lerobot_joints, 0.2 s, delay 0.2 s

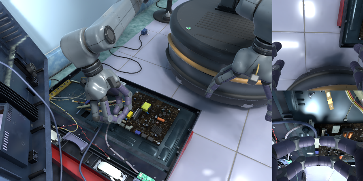R joints 14 26 -19 88 56 -87 -165, 604 -214 111, -2 46 -89, -100 -2 1, 7, tips 23 -14 157, 22 12 157, -22 7 156, -22 -7 156. L joints -10 2 -30 123 -3 -113 118, 421 96 203, 0 0 -100, 0 -100 0, 151, tips 22 88 176, 22 -88 176, -22 -88 176, -22 88 176. Torso joints 74. Camera 975 55 666, -63 -36 -69, -51 86 2
{"right_j1.pos": 14.3, "right_j2.pos": 26.3, "right_j3.pos": -19.2, "right_j4.pos": 87.7, "right_j5.pos": 55.7, "right_j6.pos": -86.6, "right_j7.pos": -164.8, "right_grip.pos": 5, "right_thumb_x.pos": 22.6, "right_thumb_y.pos": -14.1, "right_thumb_z.pos": 157.4, "right_index_x.pos": 22.1, "right_index_y.pos": 12.3, "right_index_z.pos": 157.0, "right_middle_x.pos": -22.1, "right_middle_y.pos": 7.0, "right_middle_z.pos": 156.0, "right_ring_x.pos": -22.1, "right_ring_y.pos": -6.8, "right_ring_z.pos": 155.6, "left_j1.pos": -10.0, "left_j2.pos": 2.1, "left_j3.pos": -30.0, "left_j4.pos": 122.8, "left_j5.pos": -3.5, "left_j6.pos": -113.2, "left_j7.pos": 118.5, "left_grip.pos": 100, "left_thumb_x.pos": 22.1, "left_thumb_y.pos": 87.6, "left_thumb_z.pos": 175.9, "left_index_x.pos": 22.1, "left_index_y.pos": -87.7, "left_index_z.pos": 175.9, "left_middle_x.pos": -22.1, "left_middle_y.pos": -87.7, "left_middle_z.pos": 175.9, "left_ring_x.pos": -22.1, "left_ring_y.pos": 87.7, "left_ring_z.pos": 175.8, "t1.pos": 73.7}

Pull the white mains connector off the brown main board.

{"right_j1.pos": 23.7, "right_j2.pos": 22.3, "right_j3.pos": -23.2, "right_j4.pos": 74.8, "right_j5.pos": 55.0, "right_j6.pos": -84.2, "right_j7.pos": -167.5, "right_grip.pos": 0, "right_thumb_x.pos": 22.5, "right_thumb_y.pos": -5.6, "right_thumb_z.pos": 151.8, "right_index_x.pos": 22.1, "right_index_y.pos": 0.8, "right_index_z.pos": 149.5, "right_middle_x.pos": -22.1, "right_middle_y.pos": -3.3, "right_middle_z.pos": 150.0, "right_ring_x.pos": -22.1, "right_ring_y.pos": 2.7, "right_ring_z.pos": 150.1, "left_j1.pos": -9.9, "left_j2.pos": 2.1, "left_j3.pos": -29.9, "left_j4.pos": 122.9, "left_j5.pos": -3.5, "left_j6.pos": -113.2, "left_j7.pos": 118.5, "left_grip.pos": 100, "left_thumb_x.pos": 22.1, "left_thumb_y.pos": 87.6, "left_thumb_z.pos": 175.9, "left_index_x.pos": 22.1, "left_index_y.pos": -87.7, "left_index_z.pos": 175.9, "left_middle_x.pos": -22.1, "left_middle_y.pos": -87.7, "left_middle_z.pos": 175.9, "left_ring_x.pos": -22.1, "left_ring_y.pos": 87.7, "left_ring_z.pos": 175.8, "t1.pos": 73.6}
